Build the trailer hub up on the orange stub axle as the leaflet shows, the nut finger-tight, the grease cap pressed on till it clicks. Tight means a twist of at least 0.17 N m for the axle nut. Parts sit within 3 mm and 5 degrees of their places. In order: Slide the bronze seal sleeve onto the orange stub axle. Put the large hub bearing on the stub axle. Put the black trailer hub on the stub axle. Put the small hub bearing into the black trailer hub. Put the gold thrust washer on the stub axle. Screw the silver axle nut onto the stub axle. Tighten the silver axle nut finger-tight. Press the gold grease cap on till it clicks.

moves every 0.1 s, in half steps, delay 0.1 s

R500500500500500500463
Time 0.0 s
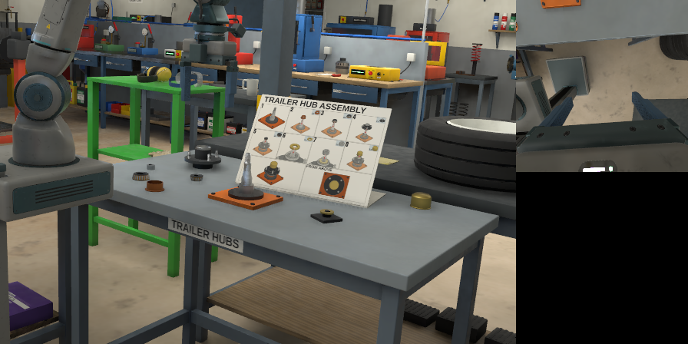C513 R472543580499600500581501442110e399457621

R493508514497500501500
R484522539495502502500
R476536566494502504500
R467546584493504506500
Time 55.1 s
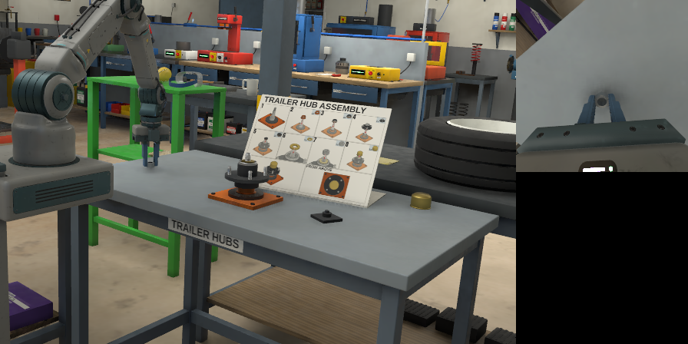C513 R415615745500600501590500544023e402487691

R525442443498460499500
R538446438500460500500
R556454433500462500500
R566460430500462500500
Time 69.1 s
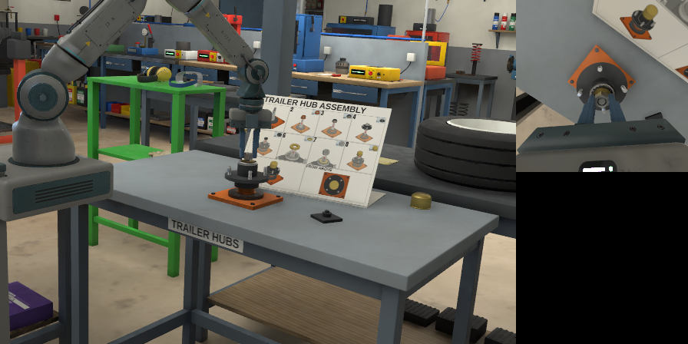C513 R494590671499600500600501506023e431476644

R504498502503618499500
R504498502501618498500
R504498502501620498500
R504498502501620498500
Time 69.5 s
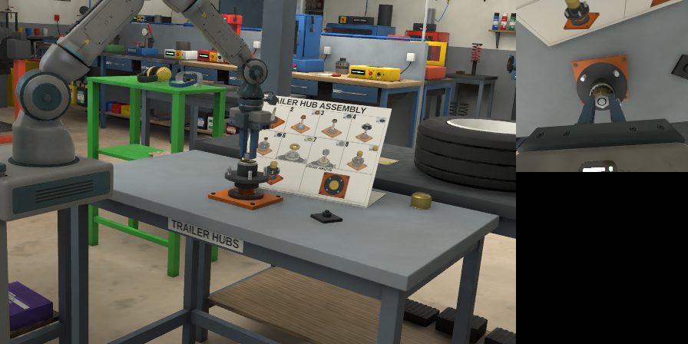C513 R494590671500600500571500430023e428476651

R505498503501620498500
R505498503503618499500
R506498501501618498500
R504498500501620498500
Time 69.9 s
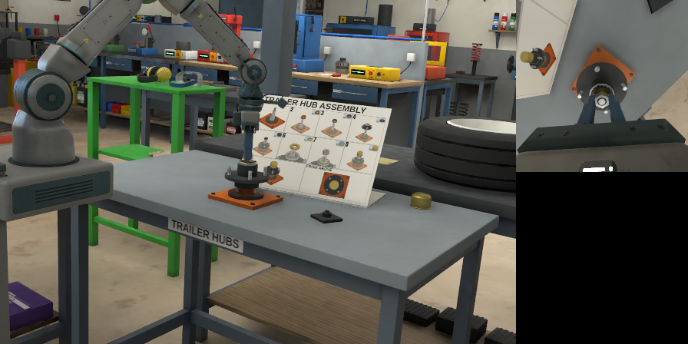C513 R494590671500600500495500400023e425477659

R504498500501620498500e484512543
R504498500501620498500
R504498500501620498500
R504498500501620498500
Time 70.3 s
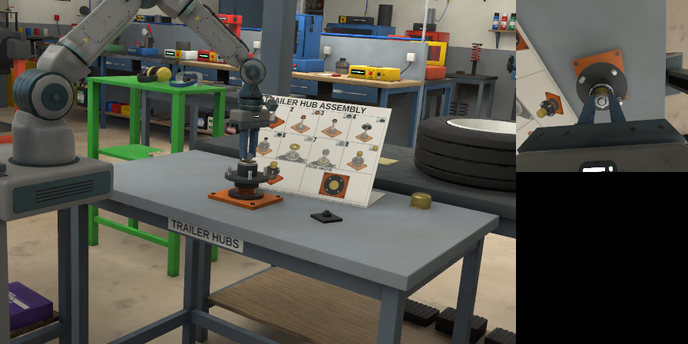C513 R494590672499600499423499437023e423480667

R503498499501618498500
R503498499501618498500
R502498501501620498500
R502498501501620498500
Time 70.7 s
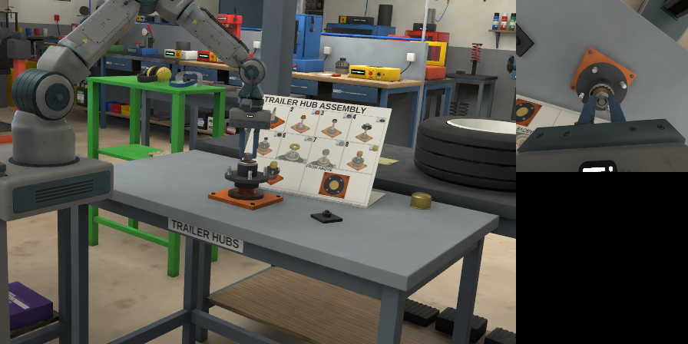C513 R494590672499600499401499515023e420484675

R502498501501620498500
R500498500500618500500
R500498500500594500500
R500498500501550498500
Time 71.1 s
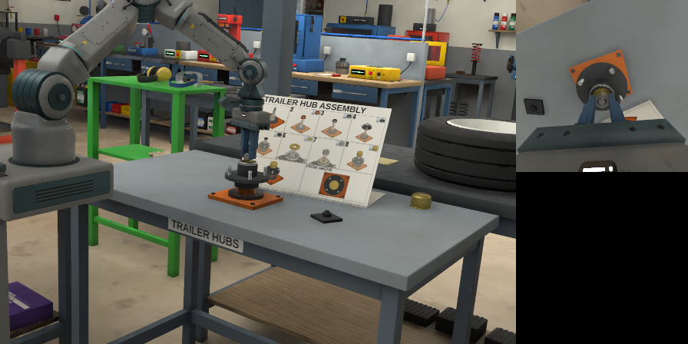C513 R495590671499600500445500584023e418489682

hold
hold
R499498502
R499498502500500500500
R499498502500500500515
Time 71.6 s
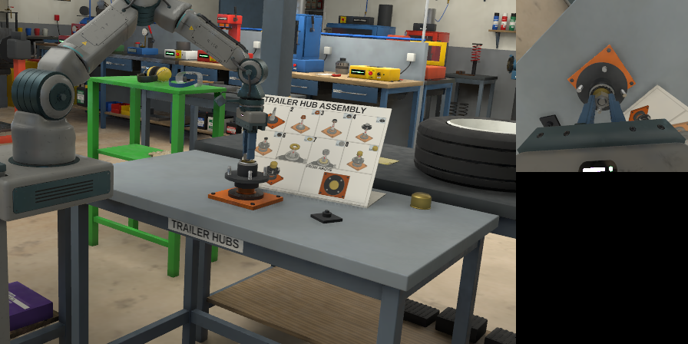C513 R495590671500600500465500594023e418490684

hold
hold
hold
R501500498500474500500
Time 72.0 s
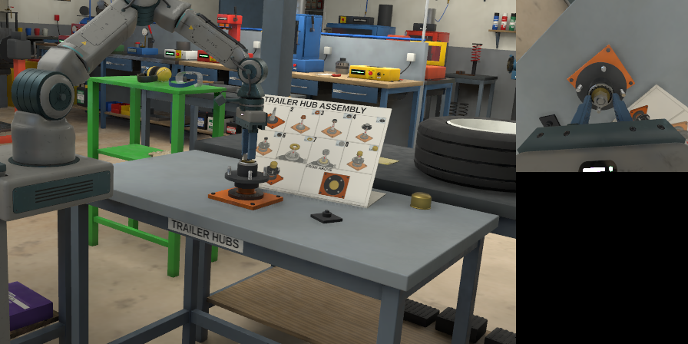C513 R495590672500600500465500594038e417490684

R501500498500430500500
R501500498500396500500e508480473
R500500500500382500500
R500500500498380499500
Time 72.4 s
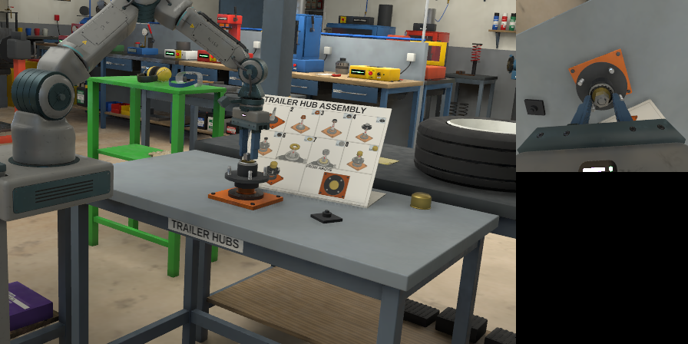C513 R495590671500600500430500572038e418487681

R500498500498380499500
R500500500500382500500
R500500500500382500500
R501500498500382500500
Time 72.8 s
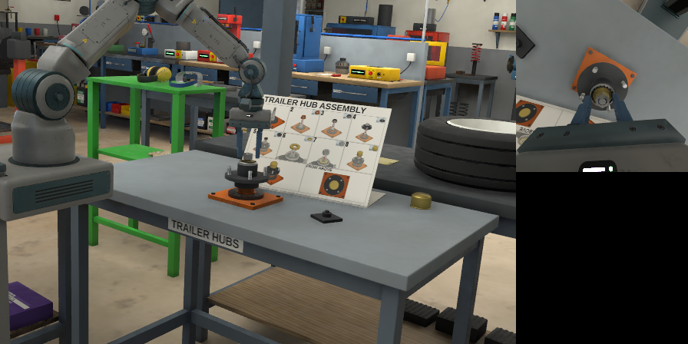C513 R495590672500600499400500496038e421483673

R501498498498380499500
R500498500498380499500
R500500500500380500500
R498500499500382500500
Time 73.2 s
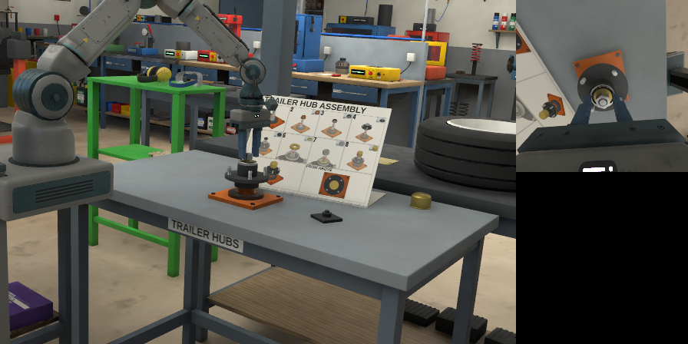C513 R495590672501600499436500423038e423479665

R501500498500382500500
R500500500498382499500
R500500500498380499500
R500500500498380499500
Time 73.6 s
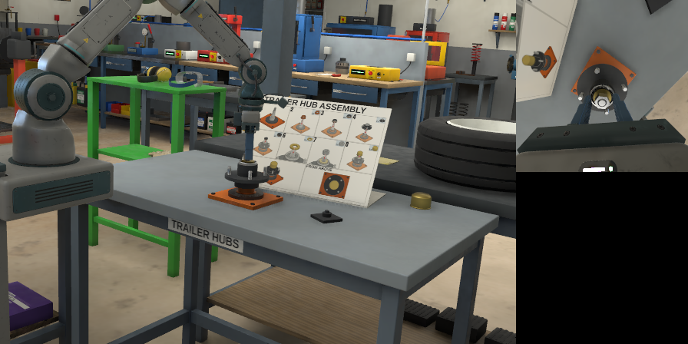C513 R495590671501600500514500401038e426477657

R500498500500382500500
R500500500499382502500
R500500500497380501500
R500500500498380499500
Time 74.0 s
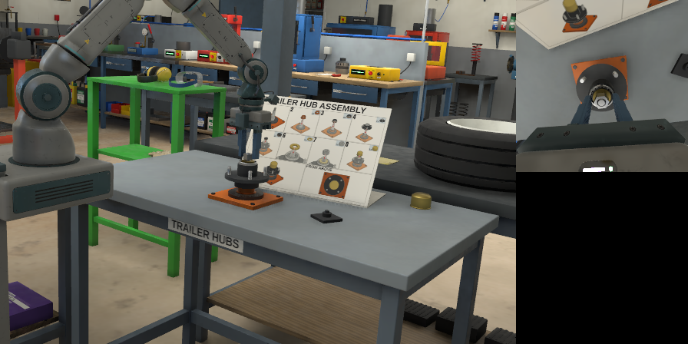C513 R495590672500600501583500444038e429476650

R500500500500382500500
R499500497500382500500
R501500498500382500500
R500500500500380500500
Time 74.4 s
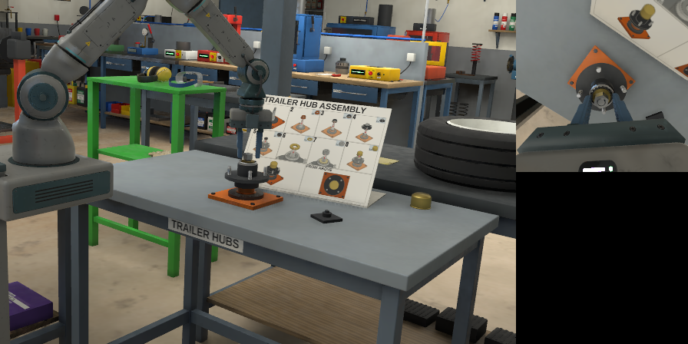C513 R495590672500600500597500524038e432476643

R500500500498380499500
R500500500498380499500
R498500499500382500500
R498500499499382502500
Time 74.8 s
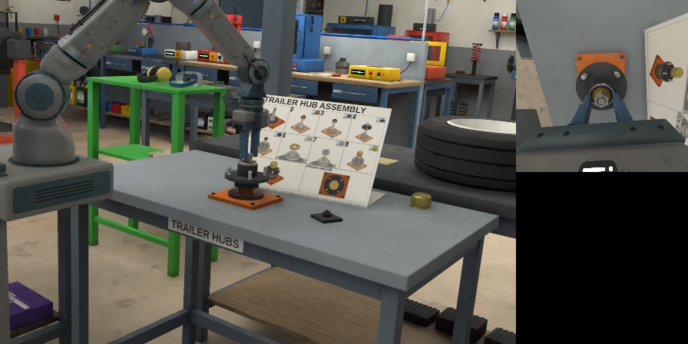C513 R495590672500600500546500589038e435477636

R500502500500382500500
R500500500500406500500
R500500500500450500500
R500500500
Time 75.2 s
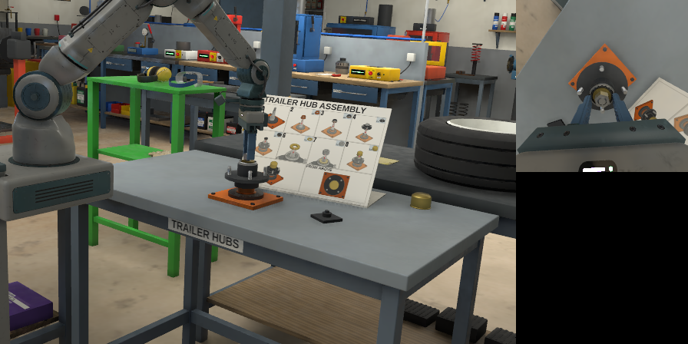C513 R495590672500600500471500596038e438479629

hold
R500500500500500500462
hold
hold
hold
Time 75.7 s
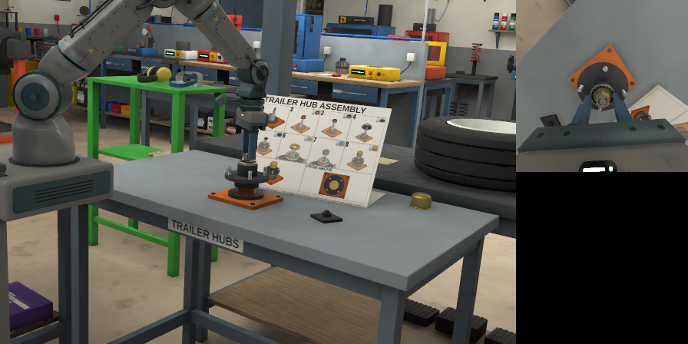C513 R495590672500600500464500593038e438479628

hold
hold
R499500497500526500500
R499500497500570500500
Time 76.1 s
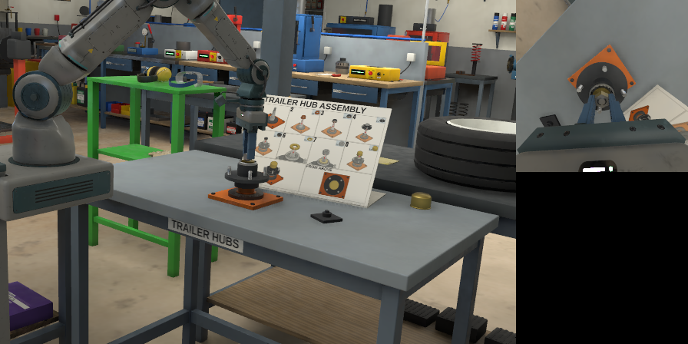C513 R495590672500600500464500593023e438479628

R501500498500606500500
R500500500500618500500
R500500500500620500500
R500500500503620499500
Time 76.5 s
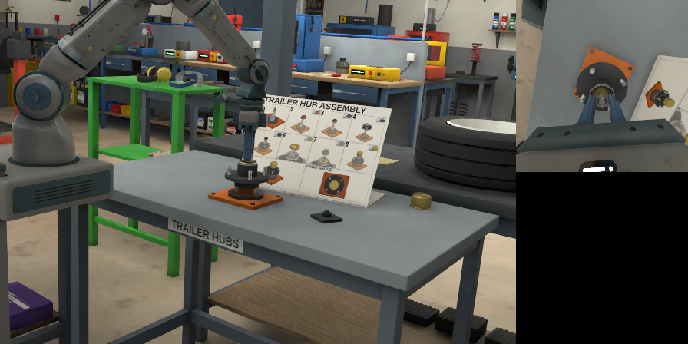C513 R495590672499600500525500597023e436478633

R500500500503620499500
R502500501500618500500e482494542
R502500501500618500500
R502500501501620498500
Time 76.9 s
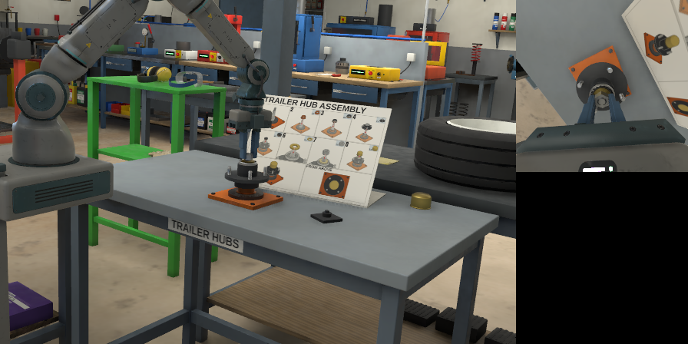C513 R494590671499600500589500546023e433476641

R503498504501620498500
R504498502503620499500
R504498502503618499500
R504498502501618498500
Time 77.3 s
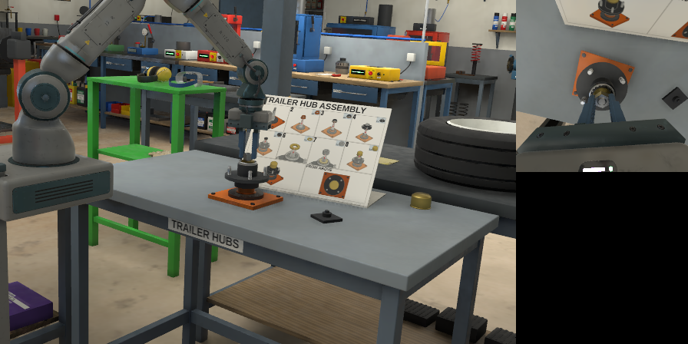C513 R494590671500600500593500464023e429476648

R505498503501620498500
R505498503501620498500
R505498503501620498500
R505498503501618498500
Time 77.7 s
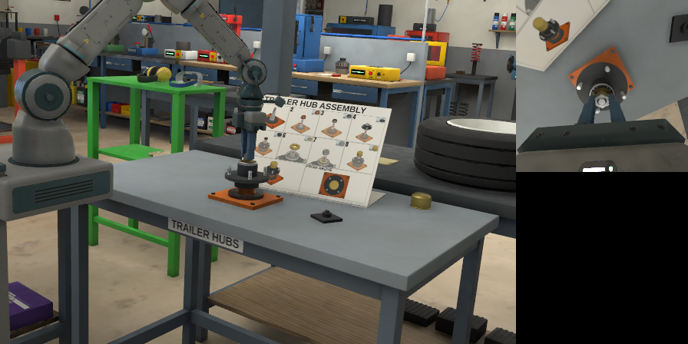C513 R494590671500600500536500407023e427477656

R506498501501620498500
R506498501501620498500
R506498501501620498500
R504498500501618498500
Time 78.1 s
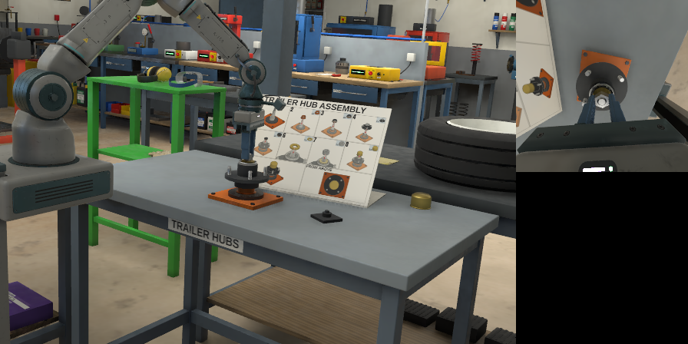C513 R494590672499600499455499411023e424479663

R504498500501618498500
R504498500501620498500
R503498499501620498500
R503498499501620498500e486522544
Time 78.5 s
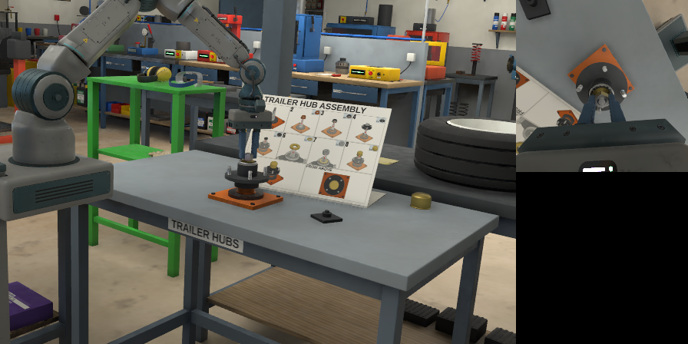C513 R494590672499600499404499474023e422482671

R503498499501618498500
R503498499501618498500
R500498500501620498500
R500498500501620498500
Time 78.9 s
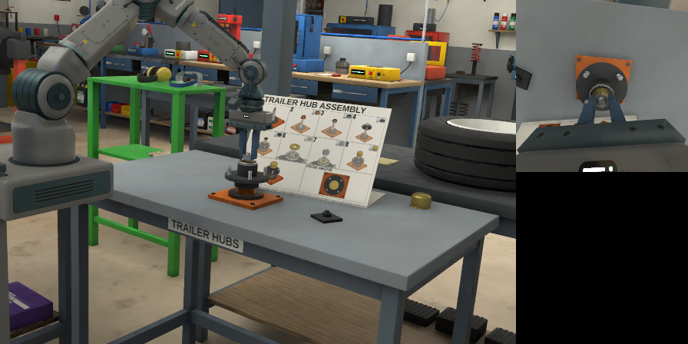C513 R495590672499600500416499554023e419486679

R500498500500594500500
R500498500500550500500
hold
hold
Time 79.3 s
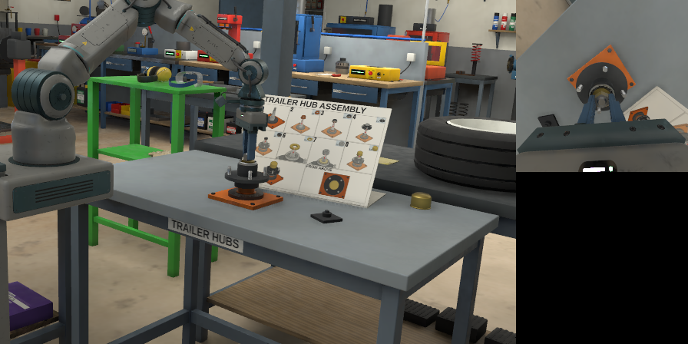C513 R495590671499600500464500593023e418491685

R499498502
R499498502500500500515
hold
hold
